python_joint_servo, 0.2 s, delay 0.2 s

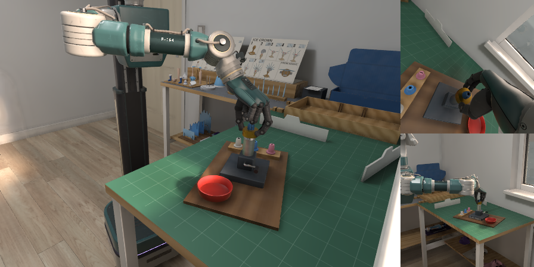R joints 86 16 -93 81 60 -59 50, 632 101 946, -1 1 -100, 91 42 -1, 34, tips 16 23 124, 24 72 125, 6 71 124, -10 42 56, -22 42 51. Torso joints 688. Camera 1063 -342 1179, -77 51 -39, 54 84 4
arm.servo_j([1.507, 0.277, -1.616, 1.422, 1.050, -1.035, 0.866])
arm.gripper.move(0.034)
arm.move_thumb(0.016, 0.023, 0.124)
arm.move_index(0.024, 0.072, 0.125)
arm.move_middle(0.006, 0.071, 0.124)
arm.move_ring(-0.010, 0.042, 0.056)
arm.move_little(-0.022, 0.042, 0.051)
torso.move(0.688)

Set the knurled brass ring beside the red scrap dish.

arm.servo_j([1.441, 0.298, -1.505, 1.239, 1.563, -0.909, -0.176])
arm.gripper.move(0.019)
arm.move_thumb(0.015, 0.041, 0.120)
arm.move_index(0.022, 0.062, 0.123)
arm.move_middle(0.006, 0.064, 0.122)
arm.move_ring(-0.010, 0.043, 0.056)
arm.move_little(-0.021, 0.041, 0.051)
torso.move(0.692)
